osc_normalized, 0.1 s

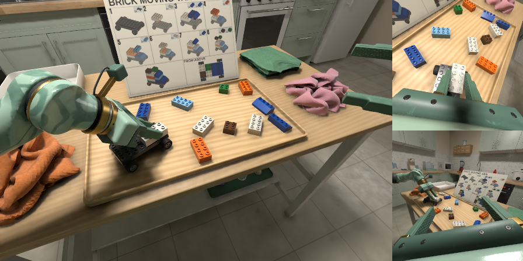R 405 -395 220, 76 64 -7, 63 -72 30, 110. L 556 -42 64, 26 -63 -73, -92 -38 0, 30. Base. Head -21 45. Camera 224 -29 379, 66 -25 -71, -35 -94 0

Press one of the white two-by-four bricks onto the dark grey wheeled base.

[0.000, 0.000, 0.000, 0.000, 0.000, 0.000, -1.00, -0.002, 0.000, -0.022, 0.009, 0.005, 0.001, 0.71, 0.000, 0.000, 0.000, 0.000, 0.000]
